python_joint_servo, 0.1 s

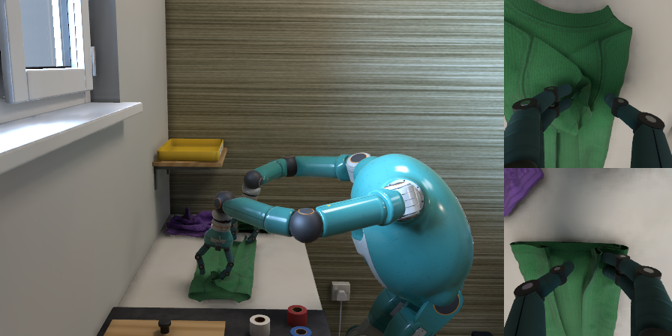R joints 93 60 -64 103 -104 86 64, 548 -166 35, 17 0 -99, -99 2 -17, 41, tips 0 -29 145, 12 29 146, -12 29 147. L joints 98 50 -63 76 -103 85 45, 642 172 43, 17 -1 -99, 99 -2 17, 47, tips 0 33 146, 12 -32 147, -12 -32 147. Torso joints 398. Base. Camera 557 1647 702, -2 -98 -21, -100 2 1
right.servo_j([1.626, 1.040, -1.116, 1.791, -1.817, 1.507, 1.124])
right.gripper.move(0.041)
right.move_thumb(0.000, -0.029, 0.145)
right.move_index(0.012, 0.029, 0.146)
right.move_middle(-0.012, 0.029, 0.147)
left.servo_j([1.705, 0.876, -1.103, 1.321, -1.802, 1.488, 0.780])
left.gripper.move(0.047)
left.move_thumb(0.000, 0.033, 0.146)
left.move_index(0.012, -0.032, 0.147)
left.move_middle(-0.012, -0.032, 0.147)
torso.move(0.398)
base.move(0.000, 0.000, 0.000)

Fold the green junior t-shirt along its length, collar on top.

right.servo_j([1.625, 1.039, -1.118, 1.790, -1.841, 1.494, 1.126])
right.gripper.move(0.042)
right.move_thumb(0.000, -0.030, 0.145)
left.servo_j([1.709, 0.865, -1.105, 1.297, -1.822, 1.465, 0.770])
left.gripper.move(0.046)
left.move_thumb(0.000, 0.032, 0.146)
left.move_index(0.012, -0.031, 0.147)
left.move_middle(-0.012, -0.031, 0.147)
